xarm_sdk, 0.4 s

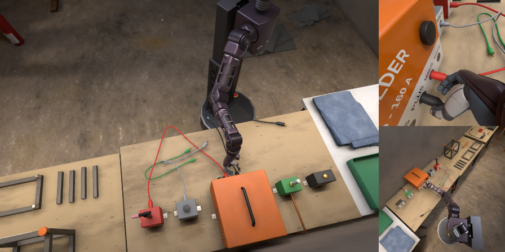R 496 -572 927, 73 10 -67, -42 -71 -56, 32, tips 13 17 105, 20 62 105, 5 62 105, -8 34 55, -18 33 53. Base. Camera 593 -932 2123, -35 27 -90, 66 75 -3
arm.set_servo_cartesian([495.6, -571.9, 926.6, -140.1, -28.9, -52.4])
arm.set_gripper_position(338)
arm.move_thumb(12.9, 16.9, 104.7)
arm.move_index(19.9, 61.5, 105.3)
arm.move_middle(5.1, 61.6, 105.3)
arm.move_ring(-8.1, 33.9, 55.4)
arm.move_little(-18.0, 32.8, 52.5)
base.move(0.0, 0.0, 0.0)

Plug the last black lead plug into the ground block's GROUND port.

arm.set_servo_cartesian([424.5, -546.6, 952.8, -140.1, -32.5, -29.0])
arm.set_gripper_position(320)
arm.move_thumb(13.0, 17.9, 104.7)
arm.move_index(19.9, 60.5, 105.3)
arm.move_middle(5.1, 60.6, 105.3)
arm.move_ring(-8.2, 34.3, 55.2)
arm.move_little(-18.0, 32.8, 50.5)
base.move(0.2, 0.0, 0.0)
